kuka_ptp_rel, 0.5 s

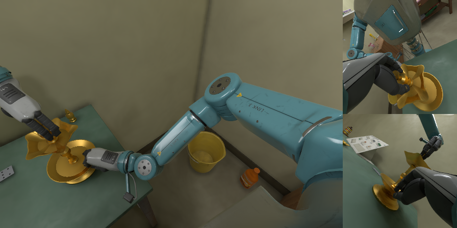R joints 76 16 -122 98 -45 -50 124, 465 93 61, 45 50 -74, 50 55 67, 0, tips 15 37 123, 21 50 125, 2 51 124. L joints 107 20 -112 55 142 -95 -113, 514 147 221, 0 1 -100, 81 59 1, 39, tips 14 -19 124, 20 -74 126, 4 -73 125. Torso joints 300. Base. Head -28 49. Camera 140 -36 572, 58 -31 -75, -46 -89 0

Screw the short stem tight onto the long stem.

R: PTP_REL {A1 -0.14, A2 -0.04, A3 -0.01, A4 -0.23, A5 -0.17, A6 0.09, A7 0.17}
R: SET_middle({middle_x 0.0, middle_y 0.3, middle_z 0.0})
L: PTP_REL {A1 7.28, A2 20.03, A3 -4.05, A4 33.67, A5 -10.62, A6 43.36, A7 57.91}
L: GRIP(37.3)
L: SET_thumb({thumb_x 0.3, thumb_y -1.0, thumb_z 0.0})
L: SET_index({index_x 1.0, index_y 0.6, index_z -0.3})
SET_torso({t1 0.8})
